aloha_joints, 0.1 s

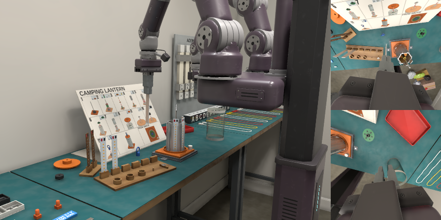R joints 18 22 30 104 0 25 -48, 389 -297 217, -1 1 -100, 50 -87 -1, 14. L joints -22 22 25 97 -1 37 6, 421 44 268, 0 1 -100, -29 -96 -1, 0. Torso joints 812. Base. Camera -304 978 407, 56 -81 -18, -82 -57 2
[-0.386, 0.379, 0.428, 1.694, -0.015, 0.639, 0.106, 0.00, 0.318, 0.376, 0.528, 1.816, 0.004, 0.434, -0.841, 0.15, 0.812, 0.000, 0.000, 0.000]

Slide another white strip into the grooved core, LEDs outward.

[-0.491, 0.369, 0.412, 1.682, -0.006, 0.673, 0.526, 0.00, 0.319, 0.376, 0.528, 1.816, 0.006, 0.434, -0.843, 0.15, 0.812, 0.000, 0.000, 0.000]
